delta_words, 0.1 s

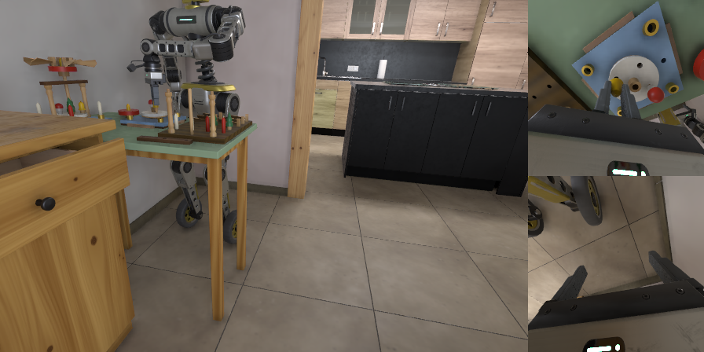R -505 562 1857, 7 100 4, -91 5 41, 110. L -448 158 1232, -1 100 0, -53 0 85, 18. Base. Camera 1032, 1 36 93, 100 -4 0

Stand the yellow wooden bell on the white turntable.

R right 0 L down 4 close 18
